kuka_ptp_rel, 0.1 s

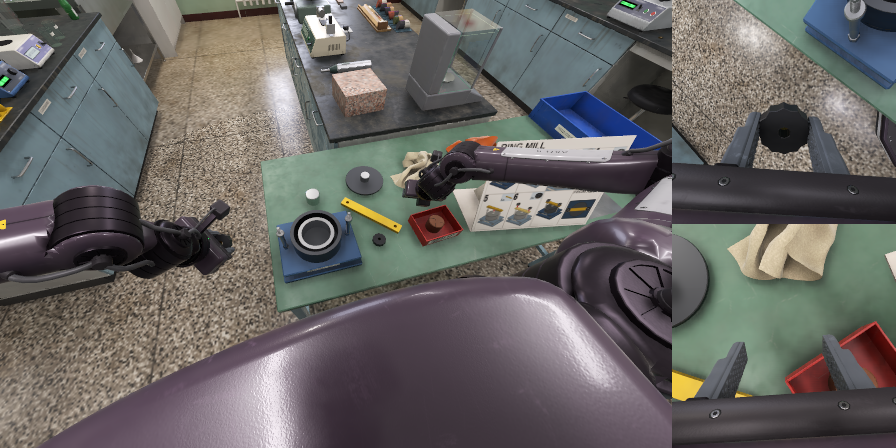R joints 90 81 -119 111 -45 -37 -40, 459 -440 107, 42 -29 -86, -51 -86 4, 70. L joints 115 49 -123 135 -58 -25 103, 431 147 219, 46 -10 -88, -82 -43 -39, 42. Torso joints 780. Base. Head -20 59. Camera 119 -25 695, 48 -18 -86, -35 -94 0

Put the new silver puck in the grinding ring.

R: PTP_REL {A1 -2.17, A2 -4.17, A3 2.13, A4 -2.75, A5 0.24, A6 -0.19, A7 -0.63}
L: PTP_REL {A1 0.06, A2 0.00, A3 0.04, A4 0.07, A5 -0.07, A6 0.03, A7 0.08}
L: GRIP(32.6)
